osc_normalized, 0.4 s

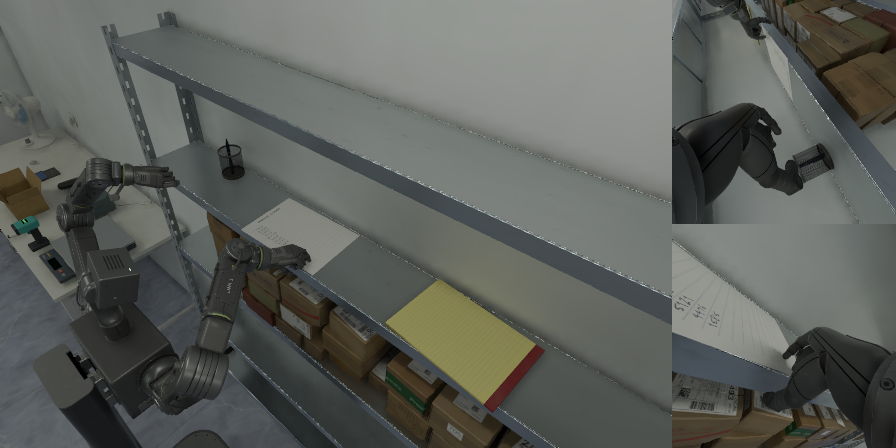R 480 -266 1437, 40 -18 -90, 82 -37 44, 36, tips 13 6 104, 13 72 105, 5 37 62, -9 33 56, -18 33 50. L 407 224 1542, 86 27 -44, -31 95 0, 26, tips 13 -13 91, 13 -66 91, 5 -37 62, -9 -34 56, -18 -33 50. Camera -66 -915 2298, 56 52 -64, 68 -74 -1

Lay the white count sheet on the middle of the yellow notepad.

[-0.132, 0.000, -0.005, 0.000, 0.000, 0.000, 0.12, 0.000, 0.000, 0.000, 0.000, 0.000, 0.000, 0.000, 0.000, 0.000, 0.000, 0.000, 0.000, 0.000, 0.000, 0.000, 0.000, 0.000, 0.000, 0.000, 0.000, 0.000, 0.35, 0.000, 0.000, 0.000, 0.000, 0.000, 0.000, 0.000, 0.000, 0.000, 0.000, 0.000, 0.000, 0.000, 0.000, 0.000]
